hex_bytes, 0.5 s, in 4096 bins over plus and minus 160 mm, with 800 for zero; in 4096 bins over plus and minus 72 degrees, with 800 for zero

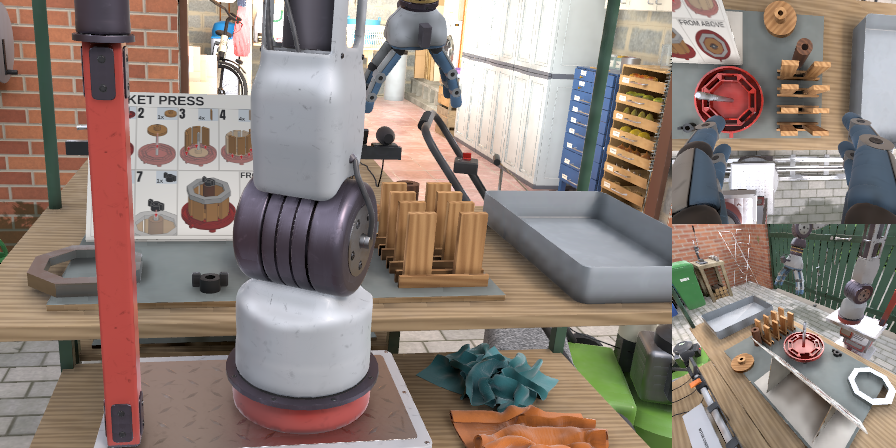R 127 145 1124, 2 96 29, 98 -8 20, 126, tips 18 -74 147, 18 74 147, -18 74 147, -18 -74 147. Base. Camera 472, 2 31 95, 100 -5 0

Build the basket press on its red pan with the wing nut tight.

800800800800800800000800800800800800800800800800800800800801201804
